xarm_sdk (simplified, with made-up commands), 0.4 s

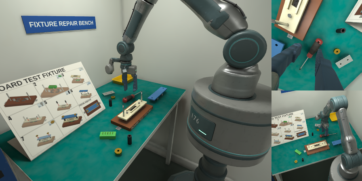R 368 -421 89, 1 0 -100, 78 -63 1, 46. Base. Camera 589 408 483, -29 -85 -43, -95 32 0
arm.set_servo_cartesian([368.2, -421.1, 89.3, 179.6, -0.1, 51.2])
arm.set_gripper_position(439)
base.move(0.0, 0.0, 0.0)

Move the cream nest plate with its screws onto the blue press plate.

arm.set_servo_cartesian([365.9, -372.2, 129.1, 179.6, 0.1, 92.9])
arm.set_gripper_position(695)
base.move(-0.1, -0.1, 0.0)
